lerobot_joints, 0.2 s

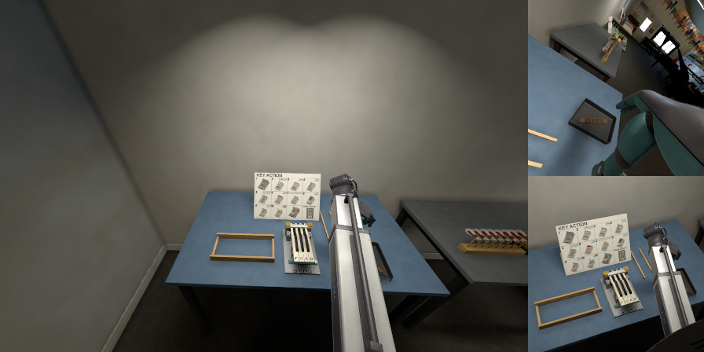R joints 12 98 109 -38 -97 86, 610 -233 254, 0 0 -100, -22 -98 0, 93, tips 15 -10 122, 24 103 119, 7 105 123, -8 32 78, -18 32 71. Torso joints 693. Base. Camera 43 173 872, 83 2 -56, 3 -100 0
{"j1.pos": 11.9, "j2.pos": 97.9, "j3.pos": 109.1, "j4.pos": -37.5, "j5.pos": -96.8, "j6.pos": 85.9, "grip.pos": 100, "thumb_x.pos": 14.8, "thumb_y.pos": -9.9, "thumb_z.pos": 122.0, "index_x.pos": 23.9, "index_y.pos": 103.4, "index_z.pos": 119.1, "middle_x.pos": 6.6, "middle_y.pos": 104.7, "middle_z.pos": 123.0, "ring_x.pos": -8.4, "ring_y.pos": 31.7, "ring_z.pos": 78.4, "little_x.pos": -17.9, "little_y.pos": 31.9, "little_z.pos": 70.7, "t1.pos": 693.1, "forward.pos": 0.0, "left.pos": 0.0, "turn_left.pos": 0.0}

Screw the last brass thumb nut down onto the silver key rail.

{"done": true}
